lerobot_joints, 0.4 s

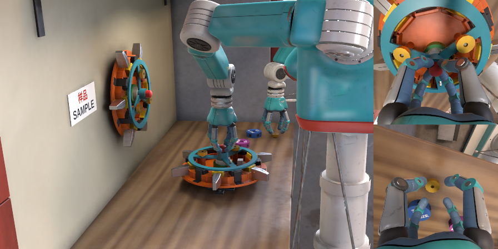R joints 19 96 -74 114 69 -37 -28, 214 -517 35, 0 1 -100, 47 88 1, 43, tips 0 -29 123, 28 0 123, 0 28 123, -29 0 123. L joints 97 0 -107 79 -81 56 -19, 338 -86 110, 1 1 -100, -41 -91 -1, 14, tips 0 13 121, 13 0 121, 0 -14 122, -14 0 121. Torso joints 572. Base. Camera 98 1233 592, 24 -93 -29, -97 -24 -5
{"right_j1.pos": 19.3, "right_j2.pos": 96.2, "right_j3.pos": -73.9, "right_j4.pos": 113.9, "right_j5.pos": 69.4, "right_j6.pos": -36.9, "right_j7.pos": -28.1, "right_grip.pos": 34, "right_thumb_x.pos": 0.0, "right_thumb_y.pos": -28.6, "right_thumb_z.pos": 122.9, "right_index_x.pos": 28.3, "right_index_y.pos": 0.0, "right_index_z.pos": 123.1, "right_middle_x.pos": 0.0, "right_middle_y.pos": 28.3, "right_middle_z.pos": 122.8, "right_ring_x.pos": -28.7, "right_ring_y.pos": 0.0, "right_ring_z.pos": 122.9, "left_j1.pos": 97.5, "left_j2.pos": -0.3, "left_j3.pos": -107.3, "left_j4.pos": 79.4, "left_j5.pos": -80.9, "left_j6.pos": 55.7, "left_j7.pos": -19.0, "left_grip.pos": 11, "left_thumb_x.pos": 0.0, "left_thumb_y.pos": 13.2, "left_thumb_z.pos": 121.2, "left_index_x.pos": 13.4, "left_index_y.pos": 0.0, "left_index_z.pos": 121.4, "left_middle_x.pos": 0.0, "left_middle_y.pos": -14.2, "left_middle_z.pos": 121.5, "left_ring_x.pos": -14.0, "left_ring_y.pos": 0.0, "left_ring_z.pos": 121.4, "t1.pos": 572.4, "forward.pos": 0.0, "left.pos": 0.0, "turn_left.pos": 0.0}

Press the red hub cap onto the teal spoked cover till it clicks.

{"right_j1.pos": 18.4, "right_j2.pos": 92.8, "right_j3.pos": -74.5, "right_j4.pos": 110.1, "right_j5.pos": 68.1, "right_j6.pos": -35.8, "right_j7.pos": -28.4, "right_grip.pos": 25, "right_thumb_x.pos": 0.0, "right_thumb_y.pos": -21.7, "right_thumb_z.pos": 122.9, "right_index_x.pos": 20.3, "right_index_y.pos": 0.0, "right_index_z.pos": 123.2, "right_middle_x.pos": 0.0, "right_middle_y.pos": 21.9, "right_middle_z.pos": 122.9, "right_ring_x.pos": -22.4, "right_ring_y.pos": 0.0, "right_ring_z.pos": 122.9, "left_j1.pos": 97.9, "left_j2.pos": 0.2, "left_j3.pos": -107.1, "left_j4.pos": 80.2, "left_j5.pos": -80.7, "left_j6.pos": 56.0, "left_j7.pos": -18.7, "left_grip.pos": 0, "left_thumb_x.pos": 0.0, "left_thumb_y.pos": 4.8, "left_thumb_z.pos": 117.8, "left_index_x.pos": -0.4, "left_index_y.pos": 0.0, "left_index_z.pos": 114.7, "left_middle_x.pos": 0.0, "left_middle_y.pos": 0.7, "left_middle_z.pos": 114.9, "left_ring_x.pos": 0.7, "left_ring_y.pos": 0.0, "left_ring_z.pos": 114.8, "t1.pos": 572.3, "forward.pos": 0.1, "left.pos": 0.0, "turn_left.pos": 0.0}
